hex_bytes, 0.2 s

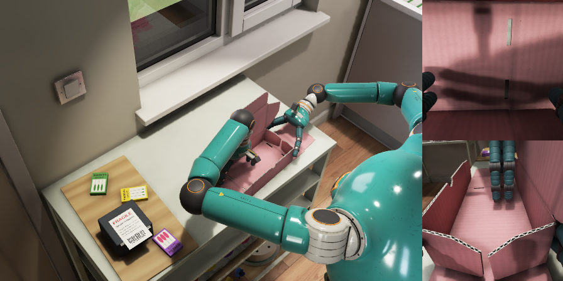R 255 1188 1053, -64 35 -69, -73 2 69, 126, tips 0 -80 143, 12 64 150, -12 65 147. L 112 1207 937, -1 100 -2, -74 -2 -67, 120, tips 0 69 146, 12 -68 147, -12 -68 146. Base. Camera 1242, 2 75 66, 100 -2 0

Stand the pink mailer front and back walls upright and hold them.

8008008008008008000868006F37A68008CD7D980090D7E67FE7FC8D18008008000D9800800800800800800800800800800800800
